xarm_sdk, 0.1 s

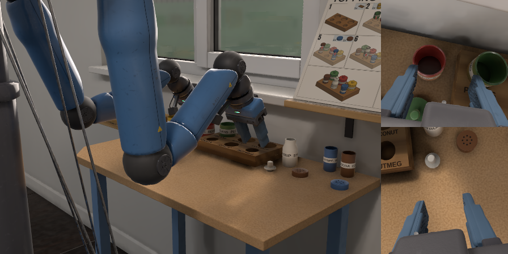R 496 -177 120, 47 1 -88, 2 -100 0, 48. L 660 175 100, 67 -1 -74, 0 -100 1, 70. Base. Camera -406 -889 447, 66 70 -25, 73 -69 -1
right.set_servo_cartesian([496.1, -177.2, 120.0, 179.8, -27.8, 1.3])
right.set_gripper_position(436)
left.set_servo_cartesian([660.3, 175.4, 100.0, 179.3, -42.1, 0.4])
left.set_gripper_position(632)
base.move(0.0, 0.0, 0.0)

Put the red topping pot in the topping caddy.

right.set_servo_cartesian([496.1, -177.5, 120.1, 179.8, -27.8, 1.3])
left.set_servo_cartesian([667.4, 198.4, 89.6, 179.4, -42.1, 0.4])
base.move(0.1, 0.0, 0.0)
